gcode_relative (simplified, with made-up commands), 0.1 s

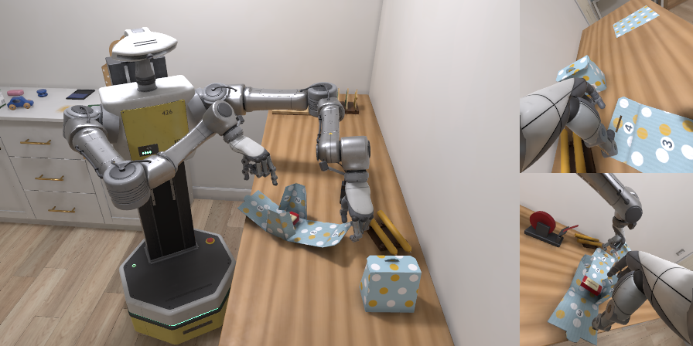R 460 238 969, 15 8 -99, 86 48 16, 60, tips 10 -1 134, 17 105 136, 7 47 81, -11 43 72. L 720 390 901, -15 -3 -99, -96 23 14, 30, tips 14 -19 122, 17 -83 124, 7 -47 80, -11 -43 71. Base. Camera 1357 -180 1643, -76 35 -55, 43 90 -1

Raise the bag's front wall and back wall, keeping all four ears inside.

T1 G91 G1 X6.4 Y4.1 Z2.7 A-0.6 B1.0 C-0.4 S55.3
T1 M100 (thumb) 0.2 1.9 -0.2
T1 M100 (index) 0.0 -1.7 -0.2
T2 G91 G1 X1.6 Y0.0 Z0.2 A-0.7 B-0.5 C-4.4 S30.2
